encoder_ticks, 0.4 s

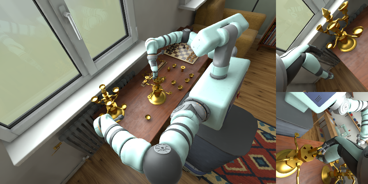R joints 91 41 -61 98 -85 89 92, 415 28 255, 3 10 -99, -70 71 5, 7, tips 12 30 104, 20 49 105, 5 49 105. L joints 43 134 -54 121 123 -29 16, 414 475 254, -1 -1 -100, -100 0 1, 70, tips 12 2 105, 20 -80 105, 5 -80 105. Torso joints 199. Base. Camera 37 536 909, 46 -41 -79, -76 -64 -11
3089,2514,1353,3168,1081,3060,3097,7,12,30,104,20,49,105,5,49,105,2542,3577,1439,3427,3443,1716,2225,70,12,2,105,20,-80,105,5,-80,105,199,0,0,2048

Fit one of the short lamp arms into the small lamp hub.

3072,2514,1341,3182,1062,3035,3106,0,14,50,96,18,39,102,4,40,100,2541,3577,1440,3427,3443,1716,2226,71,13,3,105,20,-81,105,5,-81,105,199,0,0,2048
